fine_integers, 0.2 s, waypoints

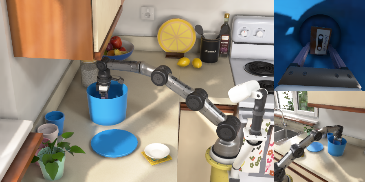R 577 -214 45, 0 0 -100, 1 100 0, 63. Camera 244 1577 1101, 9 -88 -47, -99 -10 1
57691,-21449,4549,191,31373,-44,6292

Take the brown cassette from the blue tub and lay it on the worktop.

57875,-21425,9445,188,30569,-12,5000
